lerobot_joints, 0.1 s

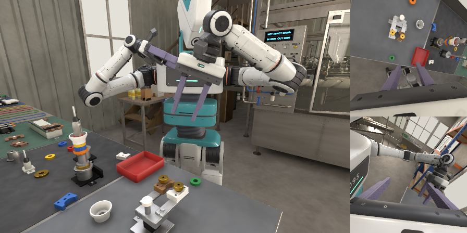R joints 69 36 -22 144 -89 76 8, 297 6 391, 28 89 -36, 93 -16 34, 128. L joints 91 26 -62 86 -78 102 -113, 472 53 256, -5 -34 -94, 5 -94 34, 53. Torso joints 396. Base. Camera 1008 165 405, -93 -24 -28, -25 97 -1
{"right_j1.pos": 69.1, "right_j2.pos": 36.1, "right_j3.pos": -22.0, "right_j4.pos": 144.0, "right_j5.pos": -89.4, "right_j6.pos": 75.7, "right_j7.pos": 8.5, "right_grip.pos": 100, "left_j1.pos": 91.4, "left_j2.pos": 25.9, "left_j3.pos": -62.3, "left_j4.pos": 86.2, "left_j5.pos": -78.3, "left_j6.pos": 102.0, "left_j7.pos": -113.1, "left_grip.pos": 41, "t1.pos": 396.1, "forward.pos": 0.0, "left.pos": 0.0, "turn_left.pos": 0.0}

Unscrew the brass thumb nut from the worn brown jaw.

{"right_j1.pos": 68.8, "right_j2.pos": 36.1, "right_j3.pos": -21.9, "right_j4.pos": 144.2, "right_j5.pos": -89.3, "right_j6.pos": 75.6, "right_j7.pos": 8.3, "right_grip.pos": 100, "left_j1.pos": 94.3, "left_j2.pos": 15.7, "left_j3.pos": -70.9, "left_j4.pos": 70.7, "left_j5.pos": -84.7, "left_j6.pos": 102.4, "left_j7.pos": -131.7, "left_grip.pos": 36, "t1.pos": 397.4, "forward.pos": 0.0, "left.pos": 0.0, "turn_left.pos": 0.0}
